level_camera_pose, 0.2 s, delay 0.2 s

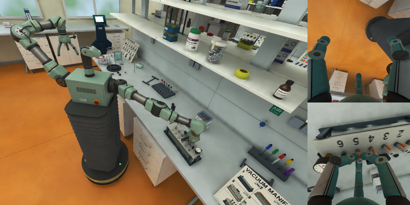R 372 872 612, 8 97 21, 10 -22 97, 7, tips 0 -10 145, 11 6 146, -10 6 145. L -703 537 1226, 0 100 0, 100 0 -8, 142, tips 0 82 147, 71 -41 147, -71 -41 147. Base. Camera 1903, 7 64 76, 99 -11 0
R593718403508597521510478597007t500500500i500500500m500500500 L324634557500600500600500492142t500500500i500500500m500500500 B500500500

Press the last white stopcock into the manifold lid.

R593719403508598521510479597016t502520488i468482472m523489485
